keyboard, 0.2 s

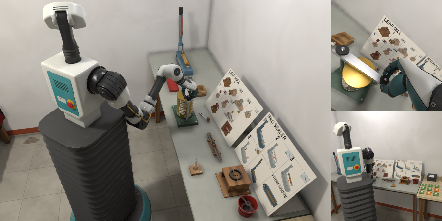R 134 995 1306, 0 100 0, 97 0 23, 25, tips 15 26 125, 24 66 125, 6 65 126, -10 40 66, -22 39 60. Base. Camera 1215, 0 65 76, 100 0 0

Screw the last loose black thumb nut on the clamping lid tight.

> s1 e2 x17 thumb 2 20 -6 index -2 -5 -3 middle 0 -8 -4 ring 0 1 -2 little 1 1 -2
